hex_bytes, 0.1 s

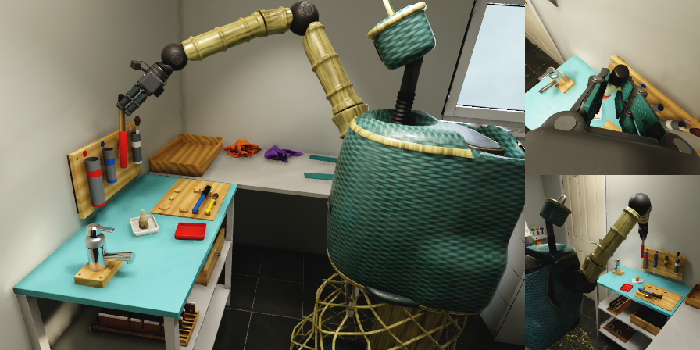R -440 265 1102, -67 71 -24, -33 1 95, 21. Base. Camera 731, 3 40 91, 100 -7 0

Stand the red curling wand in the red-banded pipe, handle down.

8F68318167F07E87FFFFF800800800
